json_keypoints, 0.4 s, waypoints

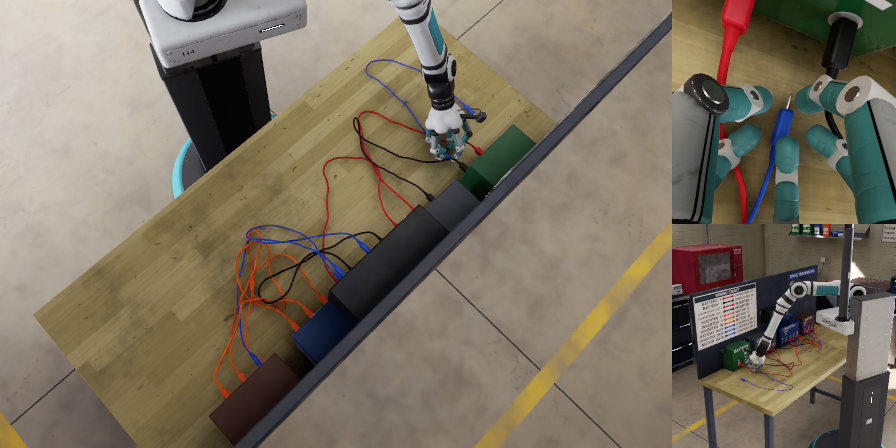R 428 533 25, 55 7 -83, -13 -98 -18, 29, tips 0 -27 147, 26 -8 146, 15 21 146, -6 13 140, -25 -9 146. Base. Camera 894 -44 1351, -27 15 -95, 37 93 4
{"arm": {"points": [361.4, 523.7, 124.7, 431.1, 556.4, 29.5, 424.7, 508.8, 21.0], "thumb": [0.0, -27.2, 146.7], "index": [25.5, -8.5, 146.1], "middle": [15.1, 20.7, 145.5], "ring": [-6.4, 12.9, 140.5], "little": [-24.7, -8.9, 145.8]}, "base": [0.0, 0.0, 0.000]}

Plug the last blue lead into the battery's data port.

{"arm": {"points": [360.8, 521.1, 120.5, 432.2, 567.6, 27.5, 422.0, 491.7, 14.2], "thumb": [0.0, -28.1, 146.7], "index": [27.4, -8.9, 146.3], "middle": [21.0, 27.8, 146.6], "ring": [-29.9, 37.6, 149.8], "little": [-32.9, -10.3, 146.9]}, "base": [-0.2, -0.1, 0.000]}
